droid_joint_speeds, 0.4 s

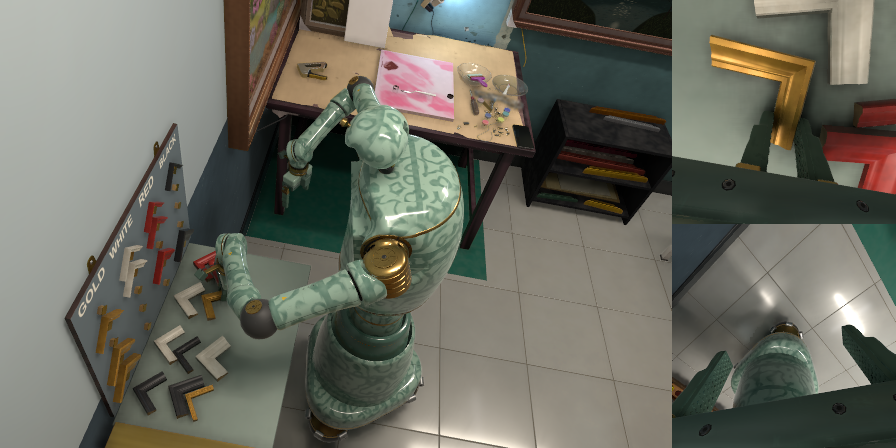R joints 29 83 -59 126 79 -74 103, 300 -377 -8, 0 1 -100, -56 -83 0, 110. L joints 81 22 -97 93 91 -93 -54, 492 80 15, 13 5 -99, 37 -93 0, 22. Torso joints 279. Base. Camera 322 1000 1389, -9 -67 -74, -99 0 12

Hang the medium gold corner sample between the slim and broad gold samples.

[0.00, 0.00, 0.00, 0.00, 0.00, 0.00, 0.00, 0.00, 0.04, 0.02, 0.01, 0.06, 0.03, -0.03, 0.05, 1.00, 0.000, 0.000, 0.000, 0.000]
